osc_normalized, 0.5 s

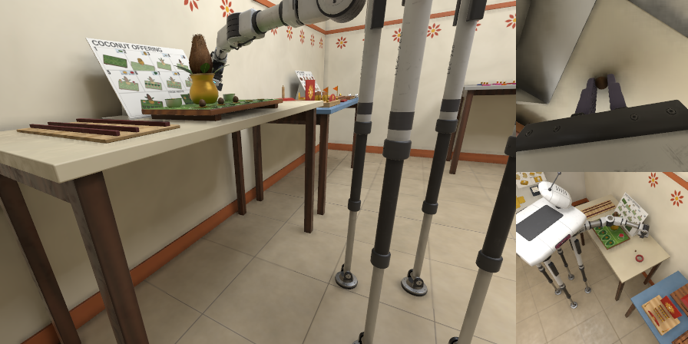R 792 -470 795, 31 13 -94, 33 -94 -2, 19. Base. Camera 359 773 866, 15 -93 -33, -99 -14 -5

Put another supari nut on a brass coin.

[-0.085, 0.047, 0.325, -0.012, 0.010, -0.100, 0.76, 0.000, 0.000, 0.000]
